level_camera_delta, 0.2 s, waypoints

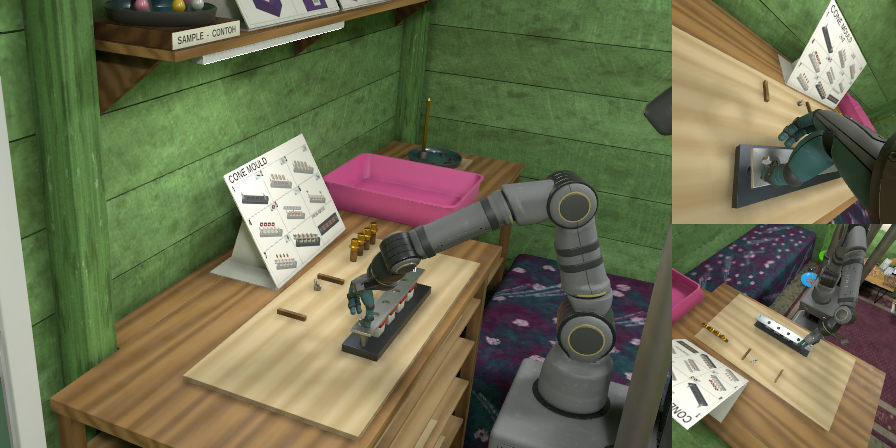R 92 762 1322, 0 100 0, -43 0 90, 43, tips 13 12 105, 18 67 105, 3 67 105. Base. Camera 854, 2 39 92, 100 -5 0

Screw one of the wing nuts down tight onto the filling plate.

R483500504500493500499t500500500i500500500m500500500 B500500500
